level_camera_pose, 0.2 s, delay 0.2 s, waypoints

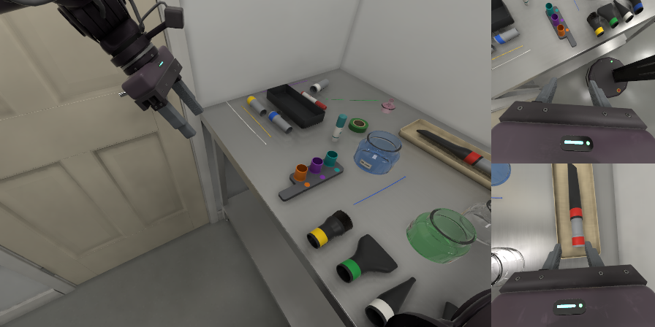R 701 405 369, -14 86 50, 85 -16 51, 45. L -103 259 357, 49 87 -3, -6 0 -100, 62. Base. Camera 1365, 0 73 68, 100 0 0
R675601342486586550585484551045 L474565339549587497494500400062 B500500500

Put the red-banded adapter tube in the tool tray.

R668588341485586549585485551045 L474565339550587496493500400062
